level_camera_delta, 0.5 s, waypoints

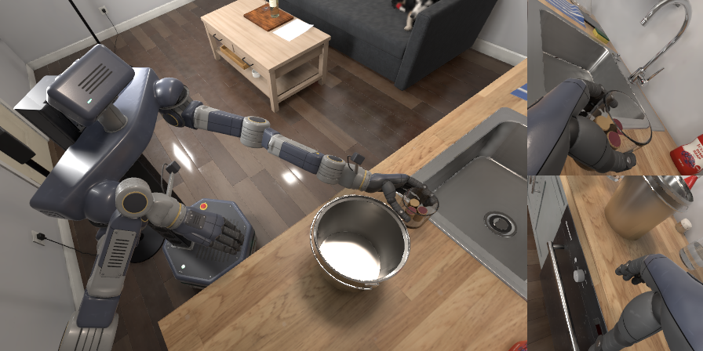R -202 628 247, 0 100 0, 98 0 -19, 96, tips 15 -12 123, 21 106 124, 4 106 125, -13 107 122, -28 104 102. L 307 648 298, 48 18 -86, -87 0 -49, 69, tips 15 -7 125, 20 -91 126, 4 -92 126, -13 -91 121, -28 -91 108. Camera 728, -11 83 55, 99 13 0

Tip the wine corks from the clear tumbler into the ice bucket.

R500500500500500500500 L480383515509504495485t501482499i500511500m500503500r500502500l500500500
